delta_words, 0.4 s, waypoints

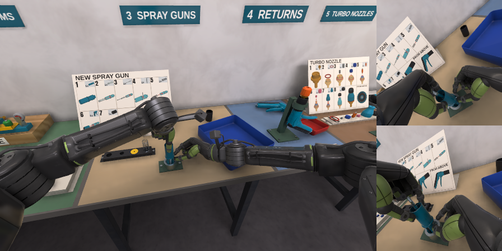R -43 457 443, -86 48 -16, -19 -1 98, 4, tips 15 33 124, 16 61 125, 6 44 74, -10 40 66, -21 40 59. L -71 396 432, -2 100 0, 19 1 -98, 14, tips 16 -27 124, 15 -68 125, 7 -45 63, -10 -43 56, -22 -42 51. Base. Head -11 35. Camera 1282, 0 58 81, 100 0 0

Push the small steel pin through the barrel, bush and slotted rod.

R right 2 away 1 close 1t500501500i500500500m500500499r500500500l499500500 L down 1 close 13t502488497i501511497r500500500l500500500 B500500500
